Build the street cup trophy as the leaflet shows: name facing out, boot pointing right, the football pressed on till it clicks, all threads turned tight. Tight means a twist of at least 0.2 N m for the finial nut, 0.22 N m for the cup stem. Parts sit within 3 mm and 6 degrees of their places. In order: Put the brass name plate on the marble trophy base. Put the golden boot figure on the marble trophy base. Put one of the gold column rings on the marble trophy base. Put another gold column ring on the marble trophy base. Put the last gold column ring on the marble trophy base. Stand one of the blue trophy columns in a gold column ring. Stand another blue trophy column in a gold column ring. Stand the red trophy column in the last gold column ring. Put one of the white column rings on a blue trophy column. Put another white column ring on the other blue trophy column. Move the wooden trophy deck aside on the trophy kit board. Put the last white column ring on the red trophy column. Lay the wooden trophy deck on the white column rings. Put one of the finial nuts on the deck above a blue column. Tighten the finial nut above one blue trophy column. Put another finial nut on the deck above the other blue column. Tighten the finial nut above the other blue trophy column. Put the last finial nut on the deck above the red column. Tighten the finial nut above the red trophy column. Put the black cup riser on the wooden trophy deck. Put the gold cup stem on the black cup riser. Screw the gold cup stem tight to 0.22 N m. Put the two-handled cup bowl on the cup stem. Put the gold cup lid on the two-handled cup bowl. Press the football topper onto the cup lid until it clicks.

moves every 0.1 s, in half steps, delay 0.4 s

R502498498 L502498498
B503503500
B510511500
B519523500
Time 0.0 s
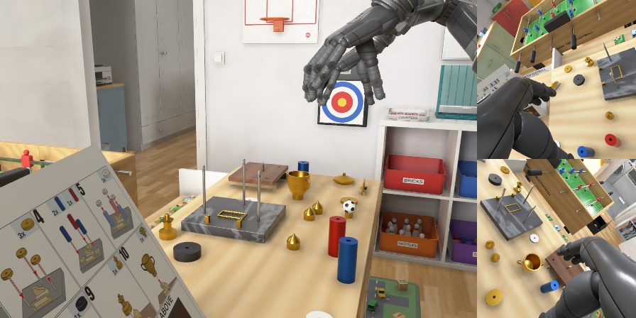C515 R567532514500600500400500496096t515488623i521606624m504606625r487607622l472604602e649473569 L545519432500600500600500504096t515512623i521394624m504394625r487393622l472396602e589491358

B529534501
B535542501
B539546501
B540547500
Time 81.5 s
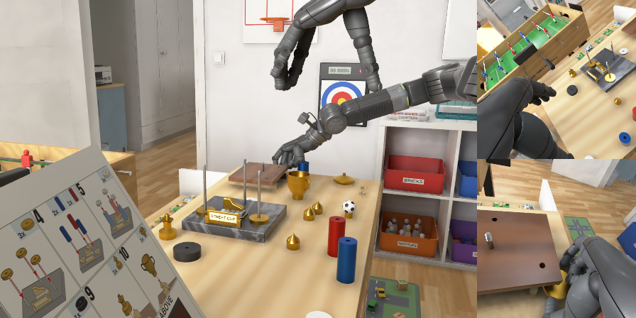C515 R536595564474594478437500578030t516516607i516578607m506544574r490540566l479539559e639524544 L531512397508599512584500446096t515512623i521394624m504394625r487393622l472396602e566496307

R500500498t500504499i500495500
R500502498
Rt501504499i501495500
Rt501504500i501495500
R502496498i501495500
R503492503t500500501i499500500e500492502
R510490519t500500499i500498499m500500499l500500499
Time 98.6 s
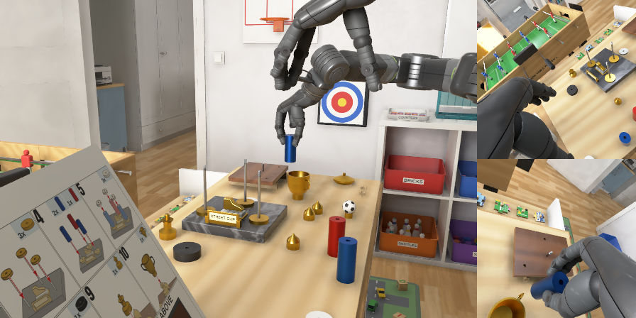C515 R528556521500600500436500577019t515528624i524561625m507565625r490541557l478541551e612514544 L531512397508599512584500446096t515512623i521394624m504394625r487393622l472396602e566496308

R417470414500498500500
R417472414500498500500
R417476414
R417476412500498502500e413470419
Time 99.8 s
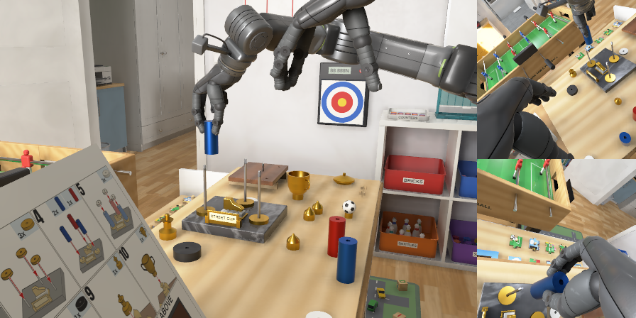C515 R483543476501600499434501575019t515528624i524561625m507565625r490542556l478541551e561498508 L531512397508599512584500446096t515512623i521394624m504394625r487393622l472396602e566495307

R502496500
R502498498
R503506497502500502500
R505516495503500503500
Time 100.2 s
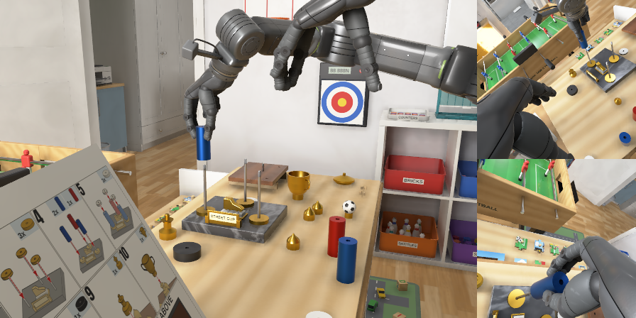C515 R482544475501600499433501574019t515528624i524561625m507565625r490542556l478541551e560499507 L531512397508599512584500446096t515512623i521394624m504394625r487393622l472396602e566495307

R505516497
R504508499502500500500
R502504498
R502504498
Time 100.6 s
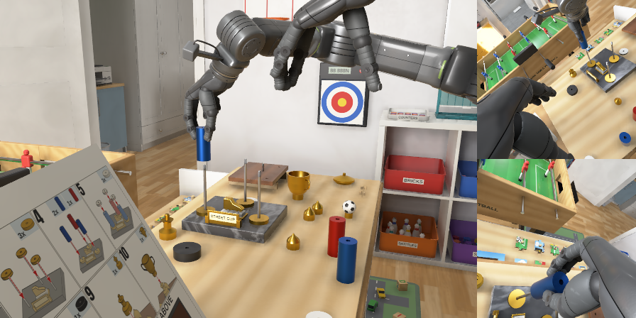C515 R482547474499600501433499574019t515528624i524561625m507565625r490542556l478541551e560499507 L531512397508599512584500446096t515512623i521394624m504394625r487393622l472396602e566495307

R502506498
R502506498
hold
hold
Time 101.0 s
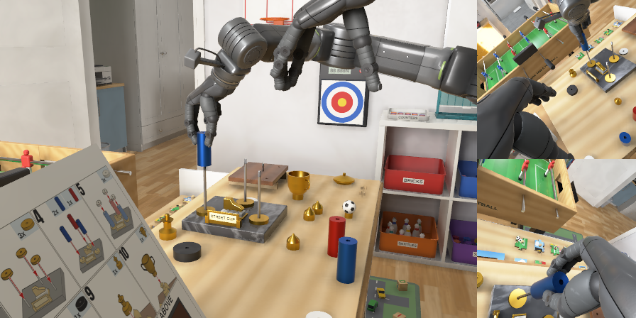C515 R482548474499600501433499574019t515528624i524561625m507565625r490542556l478541551e560500507 L531512397508599512584500446096t515512623i521394624m504394625r487393622l472396602e566495307

hold
hold
hold
R502496500
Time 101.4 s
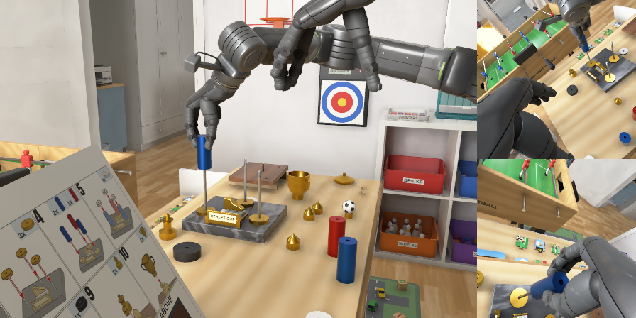C515 R482549474499600501433499574019t515528624i524561625m507565625r490542556l478541551e560501507 L531512397508599512584500446096t515512623i521394624m504394625r487393622l472396602e566495307

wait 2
R504510501t501526490m499485493r500501499
R504528501
R502556500
R502580498
R502610500t503528491m499487496e489544495
R500590500e493534496
R504560501
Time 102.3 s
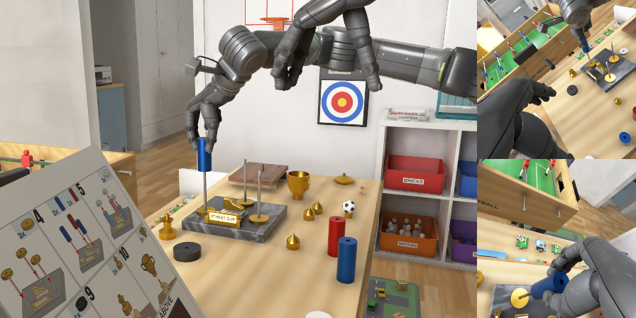C515 R483555474499600501433499574019t515528624i524560625m506564624r490543556l478541551e560502508 L532511396508599512584500446096t515512623i521394624m504394625r487393622l472396602e566495307

R504534501
R504516501
R502508500
hold
